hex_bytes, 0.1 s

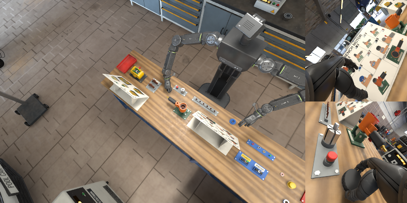R -4 1525 715, 0 100 0, 8 0 -100, 55, tips 13 6 104, 20 74 105, 5 73 106, -9 36 47, -18 35 43. L 566 1330 289, -22 94 -26, 85 31 43, 58, tips 12 -4 105, 20 -74 106, 5 -75 106, -8 -34 56, -18 -33 50. Base. Camera 1548, -11 93 35, 99 12 0

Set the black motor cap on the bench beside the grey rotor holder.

80080080080080080042B8007E57FF80282980080081D801800800800800800800800800800800800800475800800800800800800800800800800800800800800800800800800
